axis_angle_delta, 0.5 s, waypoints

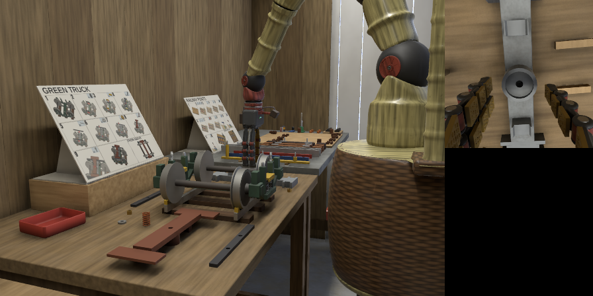R 509 -311 85, 0 0 -100, -4 -100 0, 68. Base. Camera 62 1103 364, 37 -92 -16, -93 -37 -1

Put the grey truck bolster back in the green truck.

position: 0.2 -0.1 -3.4; rotation: -0.02 0.11 0.99 0.5
base: 0.0 0.0 0.0
